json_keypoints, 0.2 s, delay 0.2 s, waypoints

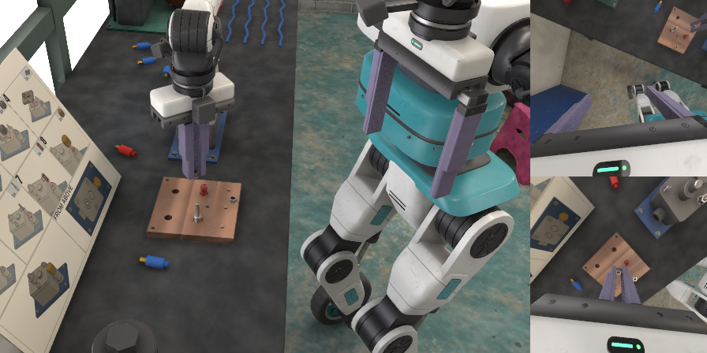R 528 -16 87, 1 0 -100, -99 -14 -1, 12. L 370 310 305, 0 0 -100, 0 -100 0, 128. Base. Camera 802 740 727, -37 -68 -63, -90 44 6
{"right": {"points": [527.0, -16.0, 207.2, 543.7, -14.2, 87.3, 512.2, -18.6, 87.1]}, "left": {"points": [370.2, 310.4, 424.5, 370.3, 236.2, 304.6, 370.1, 384.2, 304.4]}, "base": [0.0, 0.0, 0.000]}

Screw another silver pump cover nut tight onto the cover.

{"right": {"points": [503.7, -96.0, 238.5, 510.0, -88.5, 118.5, 496.3, -103.3, 118.6]}, "left": {"points": [369.7, 309.5, 424.9, 369.9, 235.4, 305.0, 369.8, 383.4, 304.9]}, "base": [0.0, 0.0, 0.001]}
